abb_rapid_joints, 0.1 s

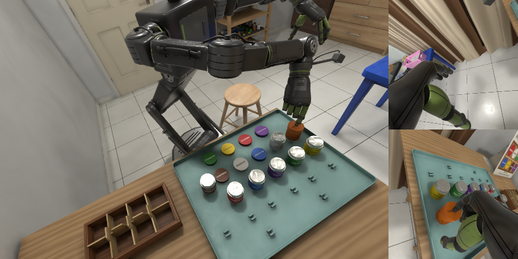R joints 91 -2 -106 68 -110 103 -44, 535 -20 77, 1 -1 -100, 40 -92 2, 37, tips 15 11 124, 15 83 125, 6 43 74, -10 40 66, -21 39 59. L joints 71 70 -54 127 66 -86 52, 436 282 209, 0 0 -100, -100 0 0, 96, tips 15 12 123, 21 -106 124, 4 -106 125, -13 -107 122, -28 -104 102. Torso joints 383. Base. Camera 607 -567 570, -52 45 -73, 77 62 -17
T_ROB_R: MoveAbsJ [90.8,-2.0,-105.5,67.8,-109.8,103.1,-44.3], vmax, fine, tool0;
T_ROB_R: g_MoveTo 37.3;
T_ROB_R: Set_thumb [15.0,11.0,124.2];
T_ROB_R: Set_index [14.7,83.0,125.1];
T_ROB_R: Set_middle [6.0,43.5,74.0];
T_ROB_R: Set_ring [-9.9,40.0,66.0];
T_ROB_R: Set_little [-21.3,38.9,59.5];
T_ROB_L: MoveAbsJ [70.6,70.2,-53.6,127.1,65.9,-86.0,51.9], vmax, fine, tool0;
T_ROB_L: g_MoveTo 96.0;
T_ROB_L: Set_thumb [15.1,12.0,123.1];
T_ROB_L: Set_index [21.1,-105.7,124.2];
T_ROB_L: Set_middle [4.0,-106.2,125.3];
T_ROB_L: Set_ring [-12.5,-106.9,121.5];
T_ROB_L: Set_little [-28.1,-104.4,102.2];
Set_torso [382.5];
Set_base [0.0,0.0,0.0];

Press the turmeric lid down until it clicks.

T_ROB_R: MoveAbsJ [92.4,0.3,-106.0,69.3,-107.8,101.9,-45.3], vmax, fine, tool0;
T_ROB_R: Set_thumb [15.0,10.3,124.2];
T_ROB_R: Set_index [15.5,83.4,125.9];
T_ROB_R: Set_middle [6.1,43.9,73.8];
T_ROB_R: Set_ring [-9.9,39.9,65.9];
T_ROB_R: Set_little [-20.7,39.0,58.8];
T_ROB_L: MoveAbsJ [70.6,70.3,-53.6,127.3,65.9,-86.0,52.0], vmax, fine, tool0;
Set_base [-0.1,-0.2,0.0];
